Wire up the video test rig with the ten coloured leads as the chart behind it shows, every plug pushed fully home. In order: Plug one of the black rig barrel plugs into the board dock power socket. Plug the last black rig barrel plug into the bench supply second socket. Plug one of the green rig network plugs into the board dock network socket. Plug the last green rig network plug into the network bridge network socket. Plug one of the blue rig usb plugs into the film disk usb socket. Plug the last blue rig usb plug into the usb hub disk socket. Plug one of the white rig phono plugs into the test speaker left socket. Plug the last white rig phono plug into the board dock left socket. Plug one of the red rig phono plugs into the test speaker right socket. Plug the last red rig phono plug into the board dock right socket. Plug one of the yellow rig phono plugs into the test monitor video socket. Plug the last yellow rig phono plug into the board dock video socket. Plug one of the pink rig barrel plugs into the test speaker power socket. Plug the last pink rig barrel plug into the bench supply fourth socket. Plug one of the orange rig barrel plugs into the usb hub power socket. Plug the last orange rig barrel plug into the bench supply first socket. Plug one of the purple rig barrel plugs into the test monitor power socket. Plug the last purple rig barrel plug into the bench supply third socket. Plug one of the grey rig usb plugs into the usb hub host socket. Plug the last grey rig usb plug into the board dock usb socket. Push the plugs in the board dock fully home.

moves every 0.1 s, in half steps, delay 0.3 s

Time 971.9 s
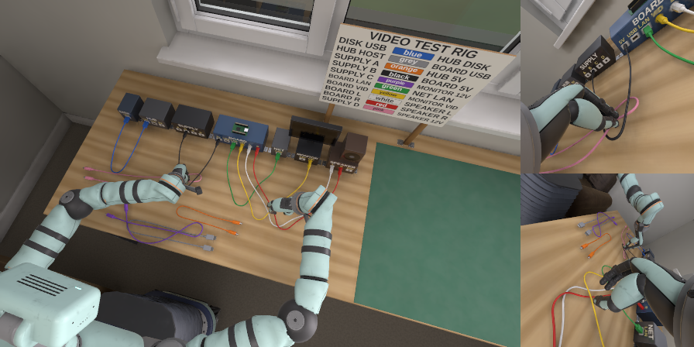C568 R513732310501600506403500524020t513523604i520556605m506556606e518687234 L430748344500600500516500401000t512469606i520461605m505458606e359711310

hold
Li499502499
hold
hold
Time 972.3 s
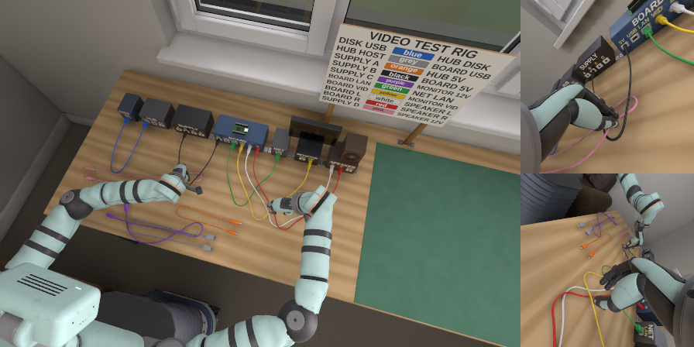C568 R513732310501600506403500524020t513523604i520556605m506556606e518687234 L430748344500600500516500401000t512468606i519463604m505458606e360711310

hold
hold
hold
hold
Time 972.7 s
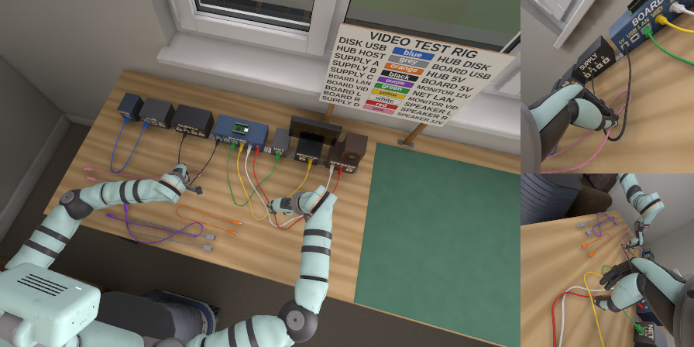C568 R513732310501600506403500524020t513523604i520556605m506556606e518687234 L430748344500600500516500401000t511468605i519464603m505458606e360711310

L482482495
L468468495502500499500
L465458494503502498500
L470452494504502499500
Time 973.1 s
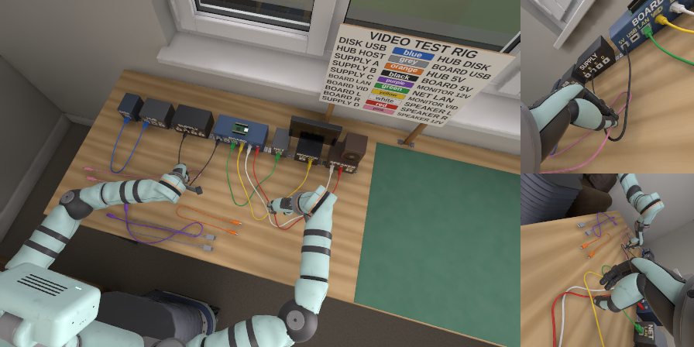C568 R513732310501600506403500524020t513523604i520556605m506556606e518687234 L430747344499600500516500401000t511468605i519464603m505458606e360711310

L477448494507504500500
L485444491511506498500
L490442492512506497500
L495442492511506498500
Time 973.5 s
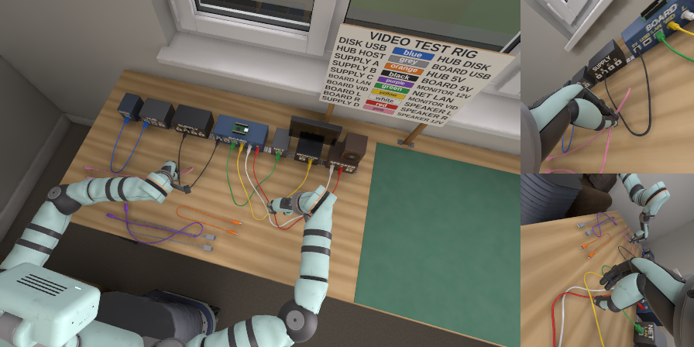C568 R513732310501600506403500524020t513523604i520556605m506556606e518687234 L423737343501600505514504401000t511467605i519464603m505458606e351706313

L495442492511508498500
L495442492513508498500
L495442492513506498500
L496442491512506497500
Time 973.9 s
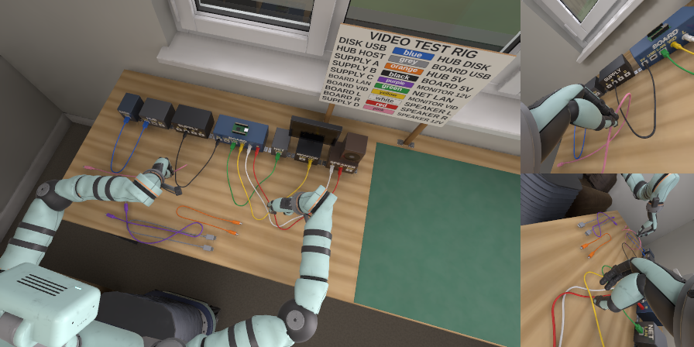C568 R513732310501600506403500524020t513523604i520556605m506556606e518687234 L422724342503599514508513401000t511467605i519464603m505458606e349700313

L495448492512506497500
L495456492511506498500
L497472495
hold
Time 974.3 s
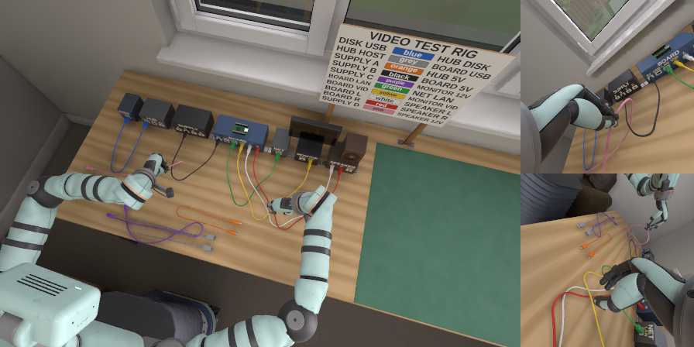C568 R513732310501600506403500524020t513523604i520556605m506556606e518687234 L421713341506597523504523403000t511467605i519464603m505458606e347694314

hold
hold
hold
hold
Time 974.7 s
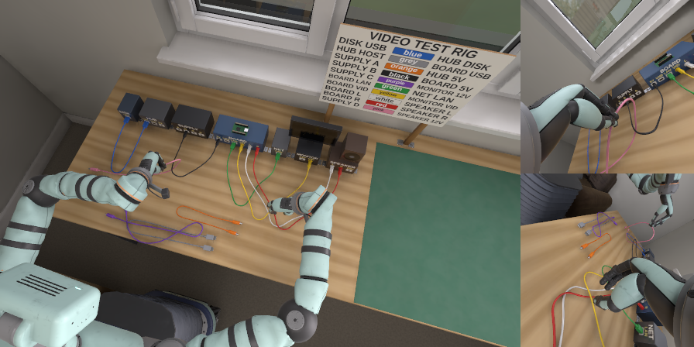C568 R513732310501600506403500524020t513523604i520556605m506556606e518687234 L421710341507597525502525403000t511467605i519464604m505458606e346692314

hold
hold
hold
hold
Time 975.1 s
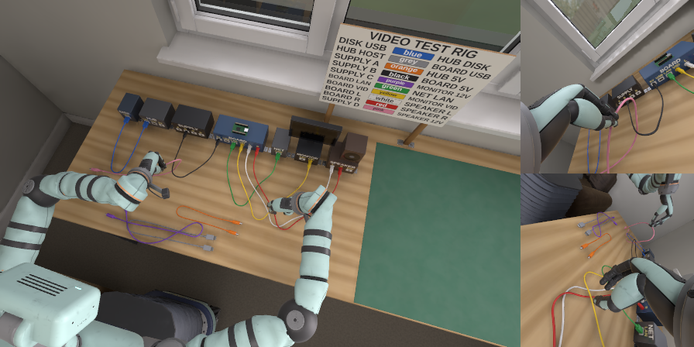C568 R513732310501600506403500524020t513523604i520556605m506556606e518687234 L421710341507597525502525403000t511467605i519463604m505458606e346692314

hold
hold
hold
L505478492506502498500
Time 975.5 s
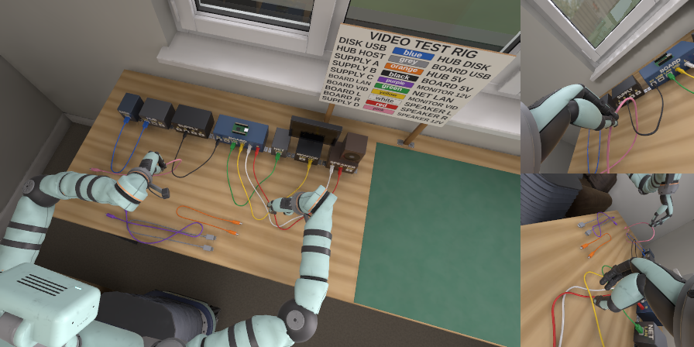C568 R513732310501600506403500524020t513523604i520556605m506556606e518687234 L421710341507597525502525403000t511467605i519463604m505458606e346692314

L513460487515504497500
L518448484518506498500
L520442482519506497500
L520440482522506497500
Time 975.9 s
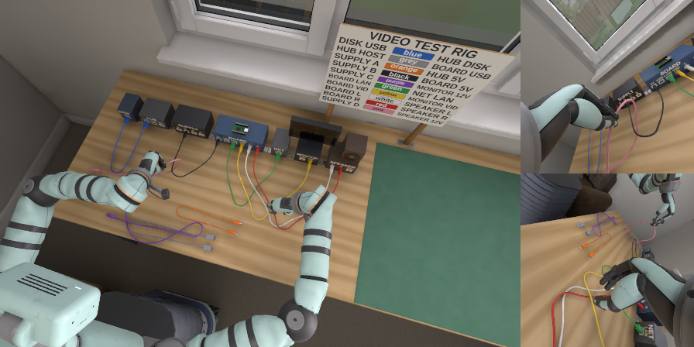C568 R513732311501600506403500524020t513523604i520556605m506556606e518687234 L422707340507596529502528404000t511467605i519463604m505458606e347691313

L520440482522506497500e526490492
L521440484519506497500e523490492
L521442484519508497500
L521442481522508497500
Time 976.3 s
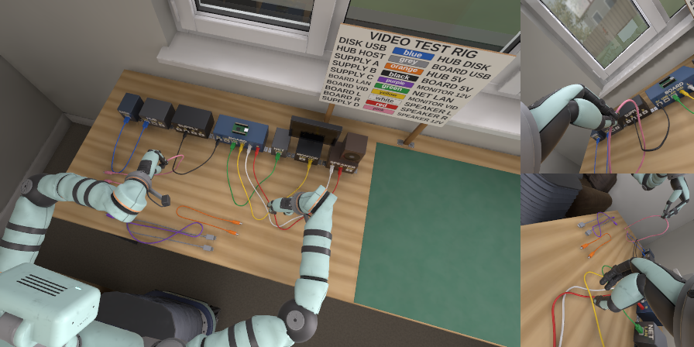C568 R513732310501600506403500524020t513523604i520556605m506556606e518687234 L428693337511589544497545411000t511467605i519463604m505458606e352685311

L518442481521506499500
L518440484518506498500
L516440485513506498500
L513438487509504499500
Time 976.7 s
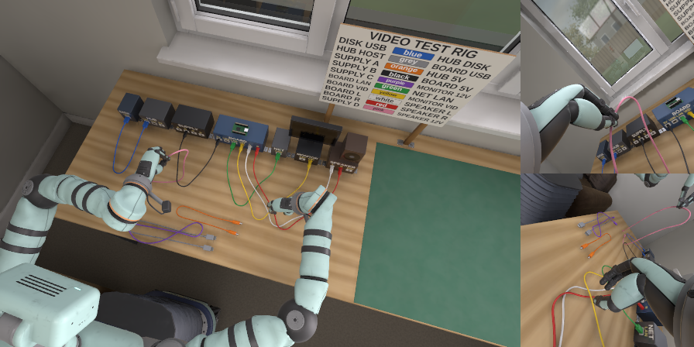C568 R513732310501600506403500524020t513523604i520556605m506556606e518687234 L434680335514581557493558419000t511467605i519463604m505458606e357680309

L510436486507504500500
L510436486504504502500
L508436487501504502500
L507436488501504502500
